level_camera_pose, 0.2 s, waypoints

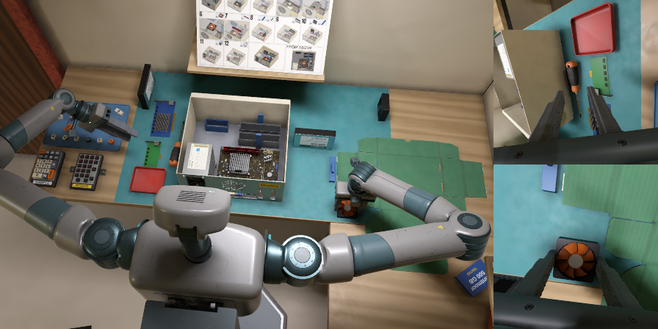R 337 1536 607, -1 100 0, 100 0 -9, 69. L -423 1408 831, 70 71 -7, -70 71 7, 40. Base. Camera 2401, -1 89 45, 100 1 0
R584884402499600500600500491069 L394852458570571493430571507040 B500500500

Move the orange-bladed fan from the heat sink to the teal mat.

R584884402499600500600501491085
